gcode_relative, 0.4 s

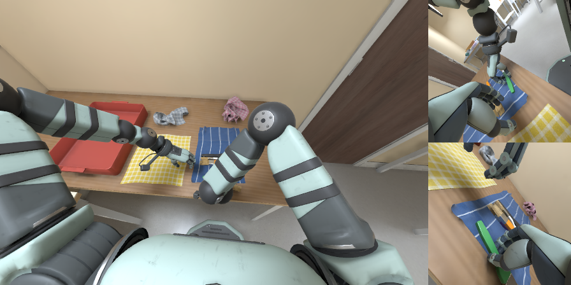R 349 14 13, -1 1 -100, 100 6 -1, 11, tips 14 28 105, 17 54 105, 3 50 105, -11 47 102. L 377 157 88, 0 -1 -100, -5 100 -1, 40, tips 13 -13 104, 18 -66 105, 3 -65 105, -11 -66 103. Base. Head 5 55. Camera 126 8 639, 57 5 -82, 9 -100 0

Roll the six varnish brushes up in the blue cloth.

T1 G91 G1 X1.4 Y-0.9 Z14.0 A0.0 B0.0 C0.0 S0.0
T2 G91 G1 X0.0 Y0.0 Z0.0 A0.0 B0.0 C0.0 S40.2
